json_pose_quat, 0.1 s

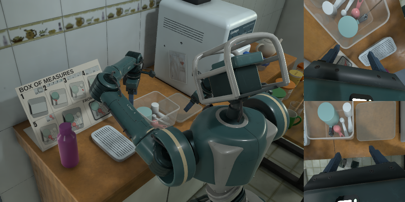R 383 -151 159, 38 16 -91, 38 -92 0, 86. L 535 85 171, 0 -2 -100, -79 61 -1, 86. Base. Camera -419 599 956, 68 -44 -59, -50 -86 6
{"right": {"position": [0.383, -0.151, 0.159], "rotation": [0.043, -0.959, -0.190, -0.207], "gripper": 0.086}, "left": {"position": [0.535, 0.085, 0.171], "rotation": [0.004, 0.440, -0.898, 0.008], "gripper": 0.086}, "base": [0.000, 0.000, 0.000]}

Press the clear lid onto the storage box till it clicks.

{"right": {"position": [0.383, -0.152, 0.159], "rotation": [0.044, -0.959, -0.189, -0.207]}, "left": {"position": [0.535, 0.083, 0.171], "rotation": [0.003, 0.440, -0.898, 0.007]}, "base": [0.005, -0.010, -0.073]}
